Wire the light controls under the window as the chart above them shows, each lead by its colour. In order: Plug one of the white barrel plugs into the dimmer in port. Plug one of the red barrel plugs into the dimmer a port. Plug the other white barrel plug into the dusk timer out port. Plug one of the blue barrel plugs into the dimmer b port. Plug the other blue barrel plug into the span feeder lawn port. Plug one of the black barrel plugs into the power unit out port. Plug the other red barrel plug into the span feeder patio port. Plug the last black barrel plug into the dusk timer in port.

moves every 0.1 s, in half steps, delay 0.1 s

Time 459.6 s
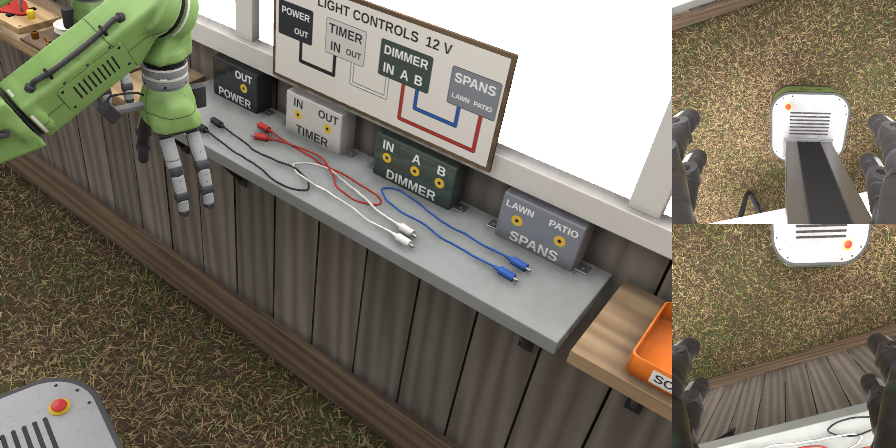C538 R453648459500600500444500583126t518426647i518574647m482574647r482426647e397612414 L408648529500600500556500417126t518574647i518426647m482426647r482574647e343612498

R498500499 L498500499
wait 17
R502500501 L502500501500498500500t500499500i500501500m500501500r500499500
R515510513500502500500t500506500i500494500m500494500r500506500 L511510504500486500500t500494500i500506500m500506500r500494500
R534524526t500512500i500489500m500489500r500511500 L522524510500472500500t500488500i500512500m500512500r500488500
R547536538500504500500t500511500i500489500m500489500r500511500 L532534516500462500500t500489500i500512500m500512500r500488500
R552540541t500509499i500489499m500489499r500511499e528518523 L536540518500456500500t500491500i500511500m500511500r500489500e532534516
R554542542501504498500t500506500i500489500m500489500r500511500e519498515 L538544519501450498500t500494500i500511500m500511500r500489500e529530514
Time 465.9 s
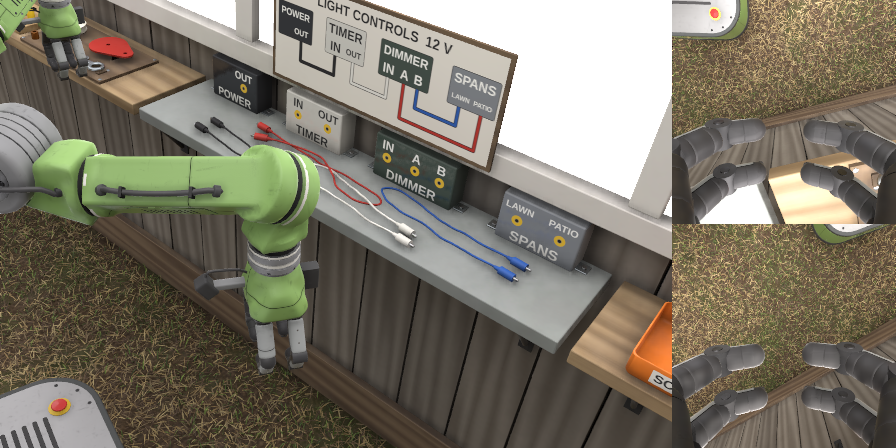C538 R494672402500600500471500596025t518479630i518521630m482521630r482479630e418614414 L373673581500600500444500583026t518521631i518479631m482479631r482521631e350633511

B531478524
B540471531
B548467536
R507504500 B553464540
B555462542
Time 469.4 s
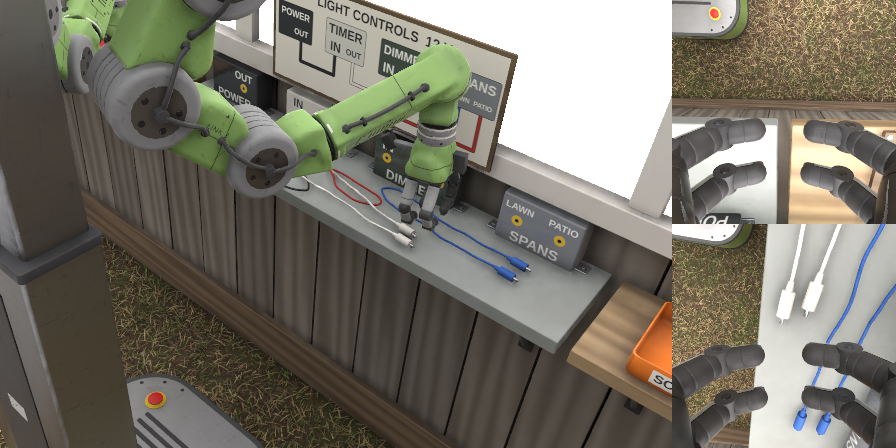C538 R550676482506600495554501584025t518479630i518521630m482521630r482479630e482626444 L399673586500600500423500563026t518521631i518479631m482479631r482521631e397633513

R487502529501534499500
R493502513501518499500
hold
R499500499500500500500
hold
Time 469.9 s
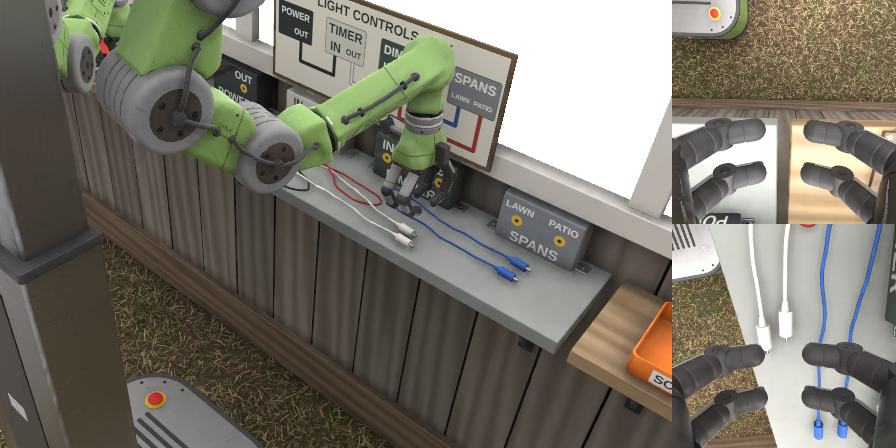C538 R547677490506600493573500568025t518479630i518521630m482521630r482479630e483626446 L399673586500600500423500563026t518521631i518479631m482479631r482521631e397633513

hold
R493512510
R485528519501500501500
R477544531
R474552536
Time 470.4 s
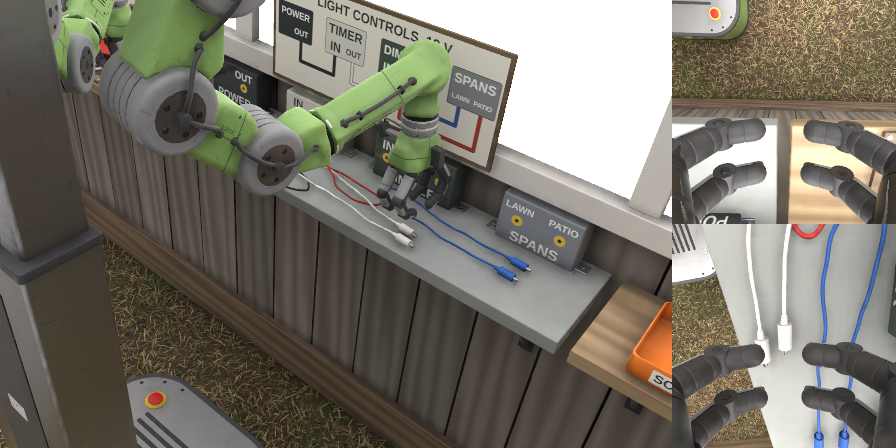C538 R545681492506600493573500568025t518479630i518521630m482521630r482479630e484627446 L399673586500600500423500563026t518521631i518479631m482479631r482521631e397633513

R478550529
R487540518
R497530511
R505520509
R504518504
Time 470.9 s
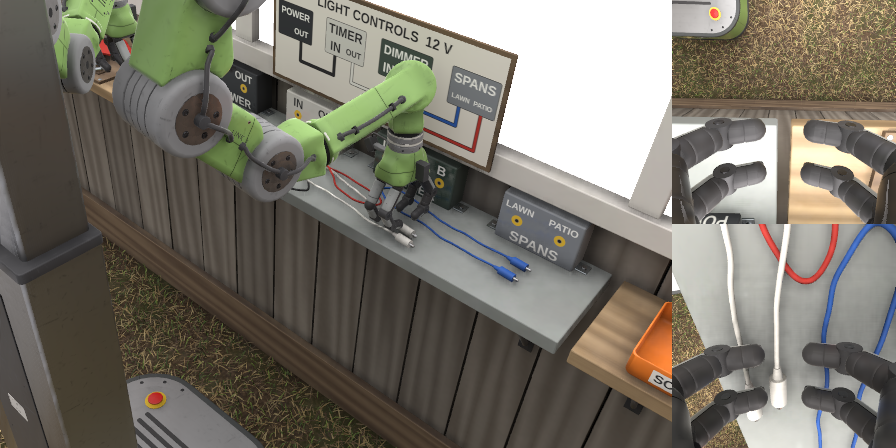C538 R542692499505600493573501568025t518479630i518521630m482521630r482479630e484631448 L399673586500600500423500563026t518521631i518479631m482479631r482521631e397633513

R501516499
R497510497
hold
hold
hold
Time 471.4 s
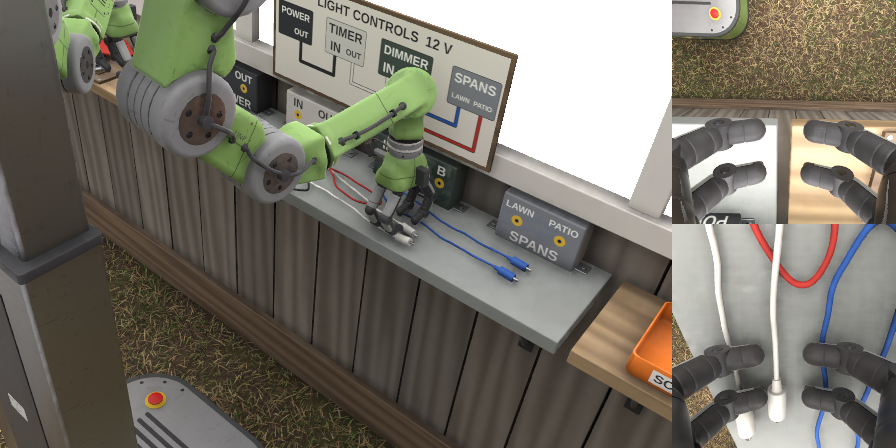C538 R542695499506600494573500568025t518479630i518521630m482521630r482479630e484632448 L399673586500600500423500563026t518521631i518479631m482479631r482521631e397633513

hold
hold
hold
Rt500506500i500495500m500495500r500505500
hold
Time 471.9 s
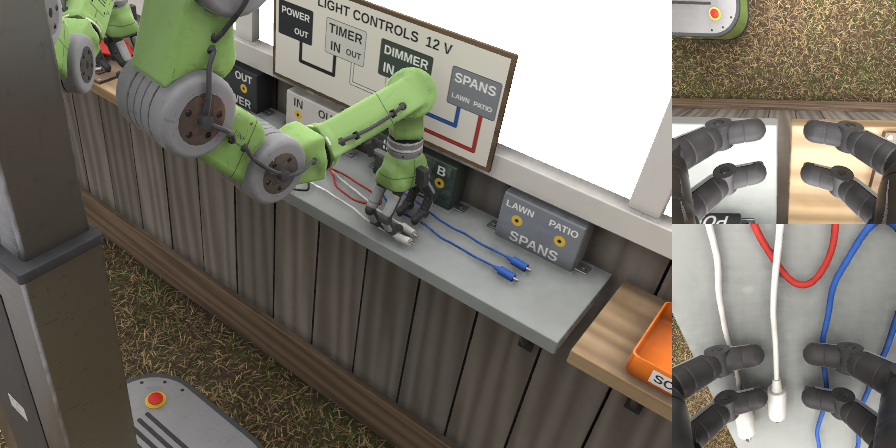C538 R542695499506600494573500568025t518480630i518521630m482521630r482479630e484632448 L399673586500600500423500563026t518521631i518479631m482479631r482521631e397633513

Ri500495500m500495500
Rt500503500i500495500m500495500r500505500
Ri500495500m500495500r500505500
Rt500502500i500495500m500495500r500505500
Rt500503500i500495500m500498500r500499500
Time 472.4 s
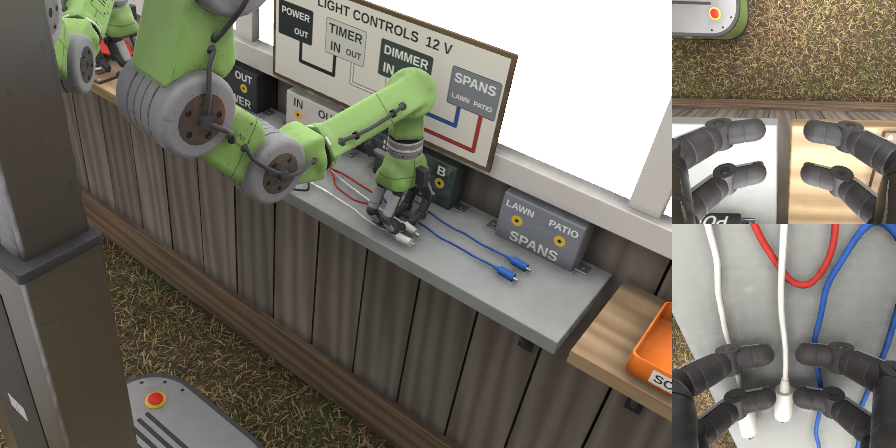C538 R542695499506600494573500568013t518486630i518515631m482513631r482486631e484632448 L399673586500600500423500563026t518521631i518479631m482479631r482521631e397633513

Rt500503500i500495500m500500499r500499500
R500502497t500503500i500495500m500501499
Rt500504500i500495500
Ri500495500
Rt500504500i500495500
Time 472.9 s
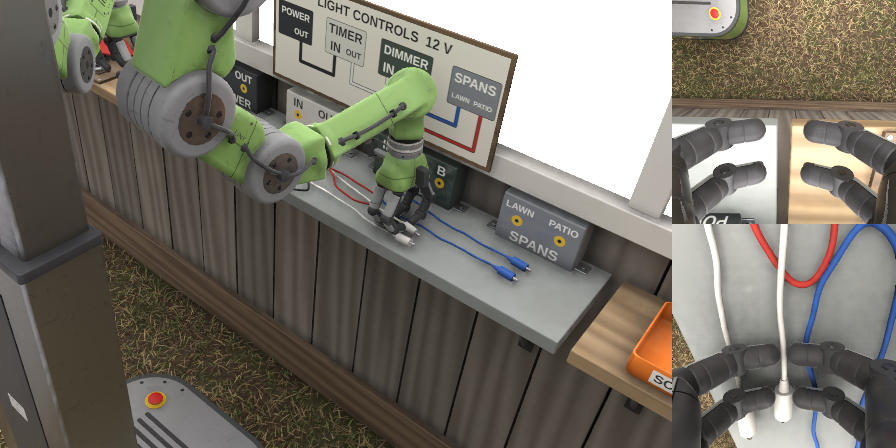C538 R542695499506600494573500568002t518491630i518510631m482514630r482485631e484632448 L399673586500600500423500563026t518521631i518479631m482479631r482521631e397633513

Rt500504500i500495500
Ri500500499
Rt500505499i500500499
Rt500503497i500493496m500495498r500506497
Rt500508493i500483490m500486492r500515491
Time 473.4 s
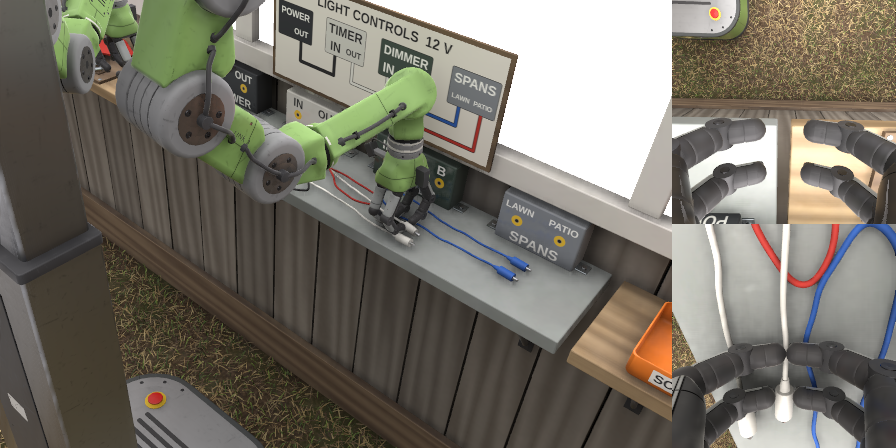C538 R542695499506600494573500568000t518494631i518510631m482514630r482485631e484632448 L399673586500600500423500563026t518521631i518479631m482479631r482521631e397633513

Rt500514488i500475482m500478485r500523484
R499488499500498500500t500515487i500474480m500477483r500524483
R494466500500492500500t500515488i500475481m500477484
R487452507500476500500
R477448516501454499500i500476482
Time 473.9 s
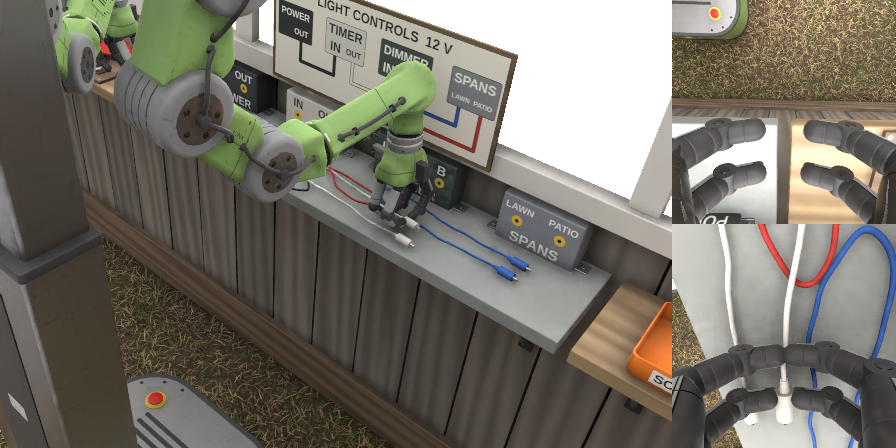C538 R542692499505600494572500570000t518495630i518507630m482512629r482488630e484631448 L399673586500600500423500563026t518521631i518479631m482479631r482521631e397633513

R468462522500438500500
R467480523500434500500
R470494523500434500500e490490496
R471498522500434500500e490490496
R471500522500434500500e490490496 Le500508503
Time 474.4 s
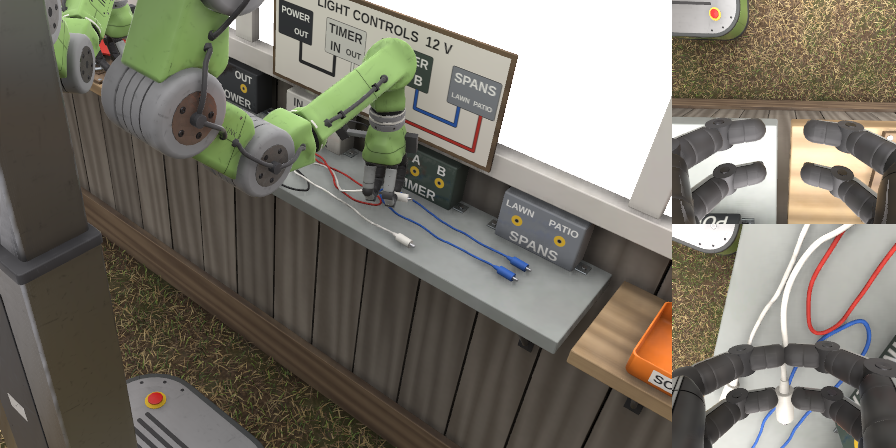C538 R534684506508600498523500597000t518495630i518507630m482513629r482488630e481628447 L399673586500600500423500563026t518521631i518479631m482479631r482521631e397633513

R471502519500434500500
R473498521501432501500
R474498522501432501500
R477498522501434499500
R477498522501434499500
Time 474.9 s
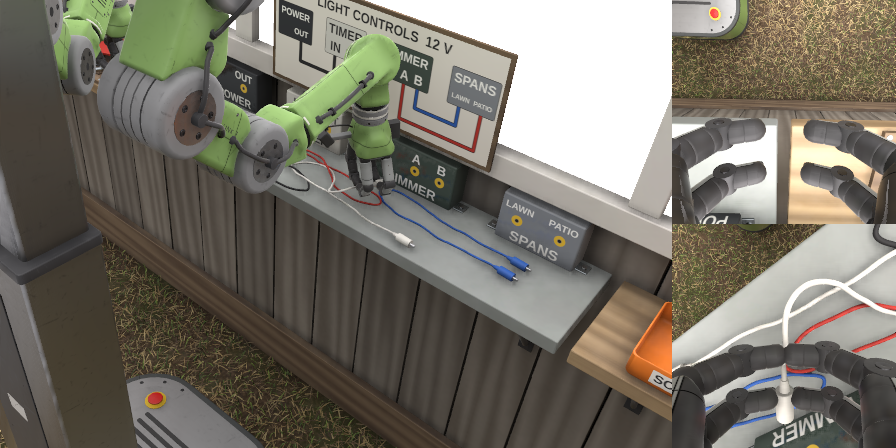C538 R527684512508600503464500593000t518495630i518507630m482513629r482488630e479627446 L399673586500600500423500563026t518521631i518479631m482479631r482521631e397634513

R481498524500436500500
R488500528501440501500
R501500535501454501500
R515498536500474500500
R518498527
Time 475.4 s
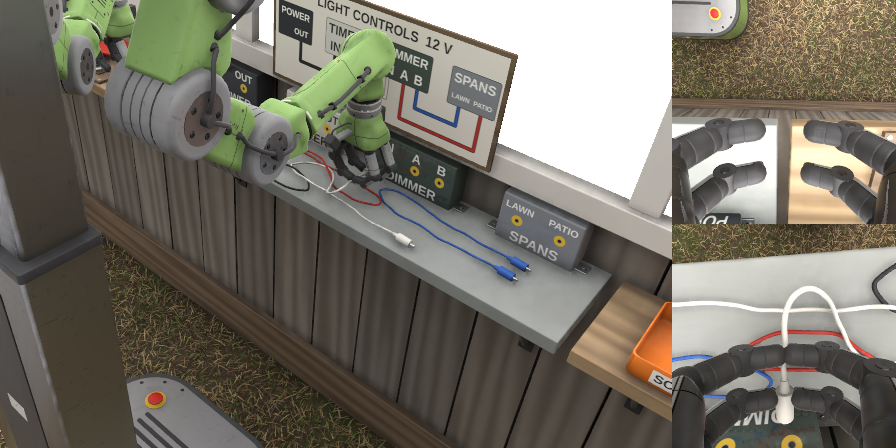C538 R524684520505600507424499565000t518495630i518507630m482513629r482488630e480626449 L399673586500600500423500563026t518521631i518479631m482479631r482521631e397634513

R512498513
R503498503503500500500
hold
R499498496
hold
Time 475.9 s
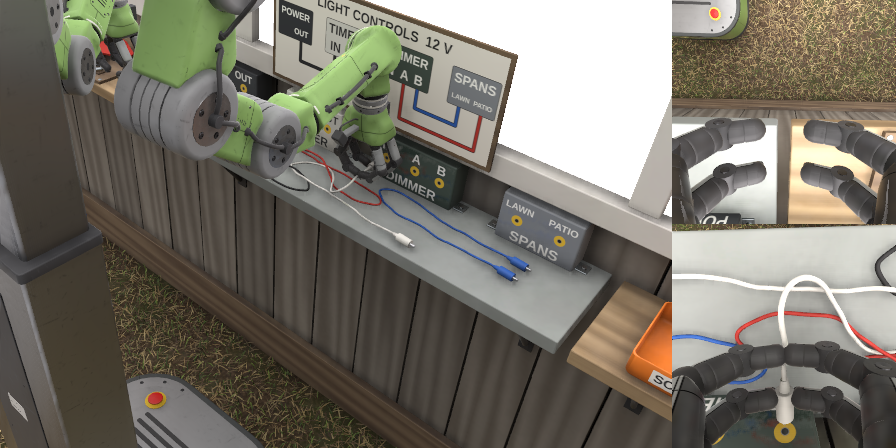C538 R527684523505600508422499563000t518495630i518507630m482513629r482488630e482625452 L399673586500600500423500563026t518521631i518479631m482479631r482521631e397634513

hold
hold
R507502507497500500500
R514502514496500501500
R515498516
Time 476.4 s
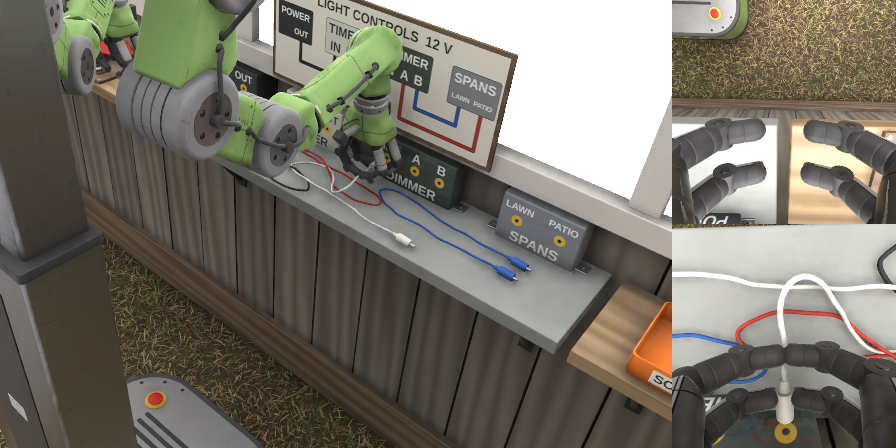C538 R528685523505600506422500563000t518495630i518507630m482513629r482488630e483625453 L399673586500600500423500563026t518521631i518479631m482479631r482521631e397634513

R512496513
R511496512
R512494513m500476484
R514494514r500523484
R517494517
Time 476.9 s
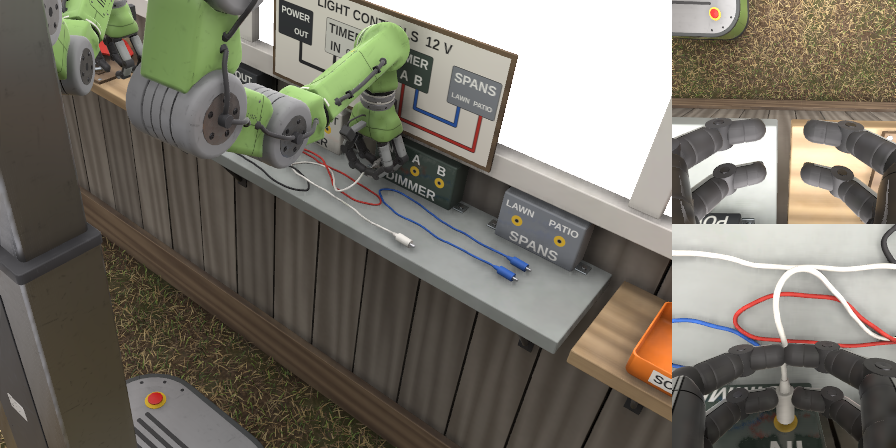C538 R530685526504600505423500563000t518495630i518507630m482513630r482488629e486624458 L399673586500600500423500563026t518521631i518479631m482479631r482521631e397634513

R515494516
hold
R507496504500498497500
R503496500
R500496497
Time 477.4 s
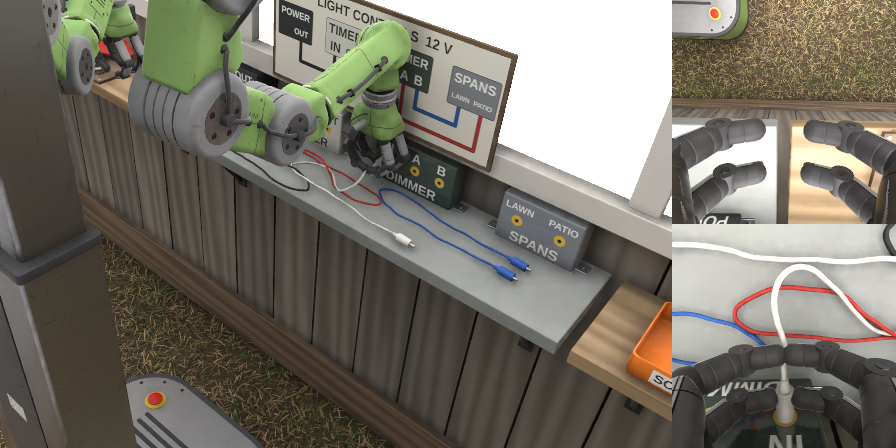C538 R531684527504600505422500563000t518495630i518507630m482512630r482488630e487624459 L399673586500600500423500563026t518521631i518479631m482479631r482521631e397634513

R497498494
hold
hold
hold
hold
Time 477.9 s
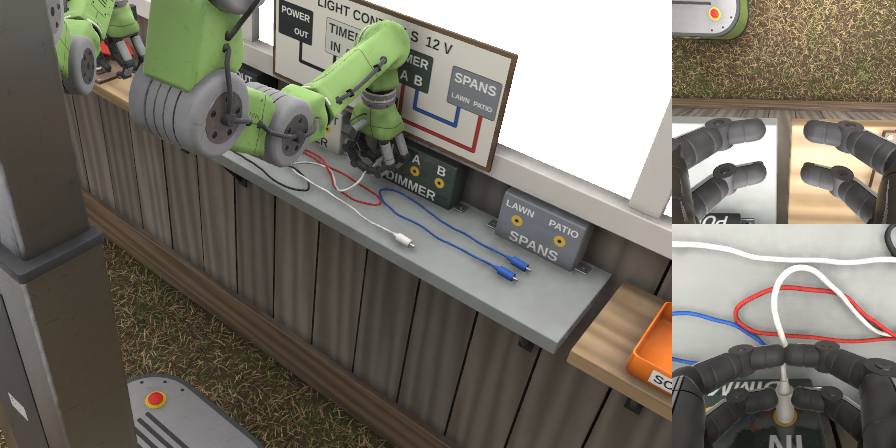C538 R531684527505600505422501562000t518495630i518507630m482512630r482488630e486624458 L399673586500600500423500563026t518521631i518479631m482479631r482521631e397634513

Rt500515489
Rt500508493i500484488m500483489r500517489
R497498497t500495499i500500497m500497497r500503497
Rt500486500i500513500m500507500r500493500
Rt500485502i500516501m500509501r500491501
Rt500486502i500516501m500510501r500490501
Rt500495501i500507501m500505501r500495501
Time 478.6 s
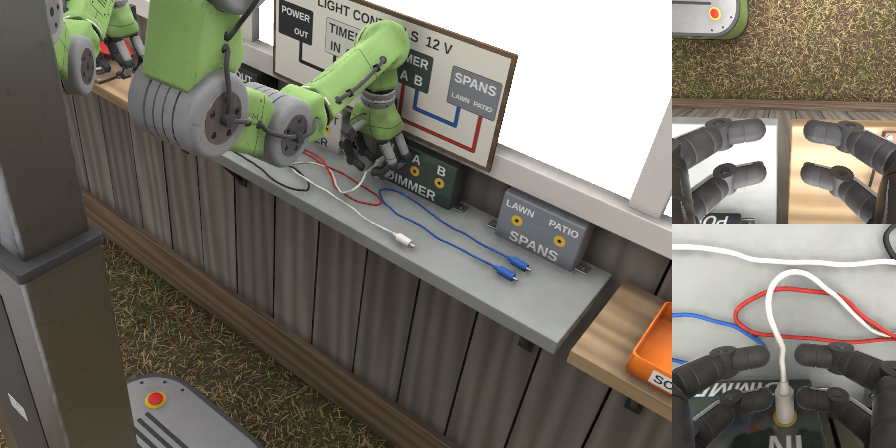C538 R530684527505600505422501563021t518481630i518518630m482518630r482482630e486624458 L399673586500600500423500563026t518521631i518479631m482479631r482521631e397634513

Ri500501500
Rt500502500
Rm500499500r500501500
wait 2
R496482493
R489466488500498500500
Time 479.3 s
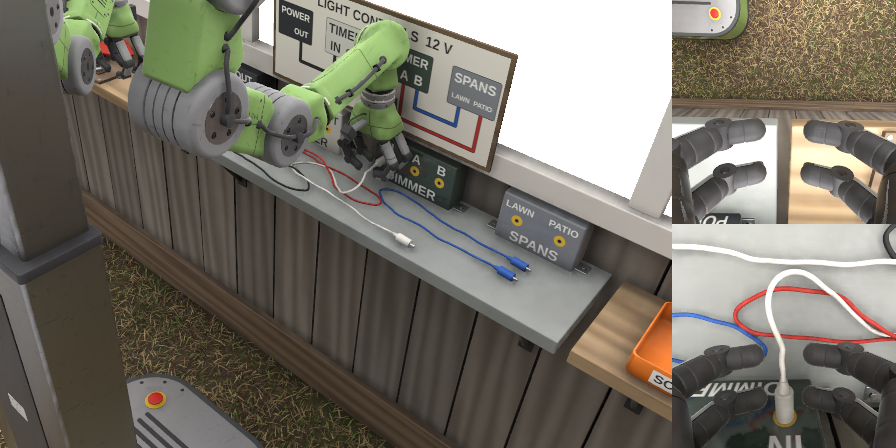C538 R530684527505600505422501563026t518479631i518521630m482521630r482479630e486624458 L399673586500600500423500563026t518521631i518479631m482479631r482521631e397634513

R471460484500488500500
R452464485500476500500e479484475 Le500502500
R438478499500458500500
R432492515500444500500
R427502525499438501500
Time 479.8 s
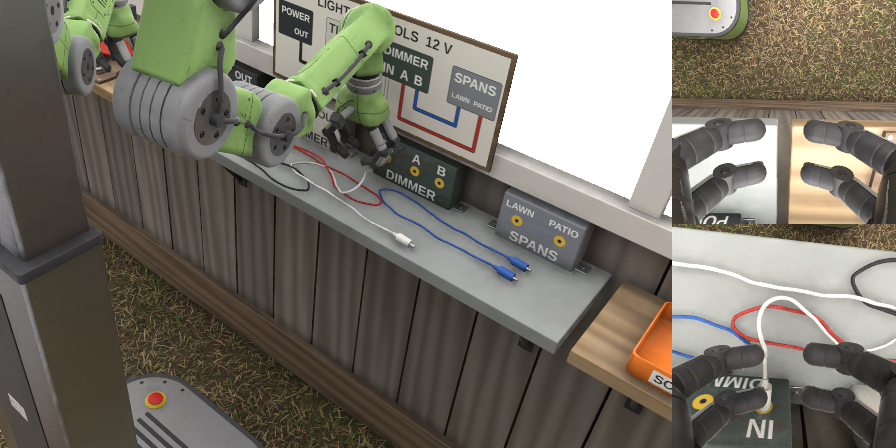C538 R521676525504600506413501549026t518479631i518521630m482521630r482479630e482621453 L399673586500600500423500563026t518521631i518479631m482479631r482521631e397634513

R429502529501436501500
R430500531501436501500
R431498532501436501500
R431498535501436501500
R433500537501436501500
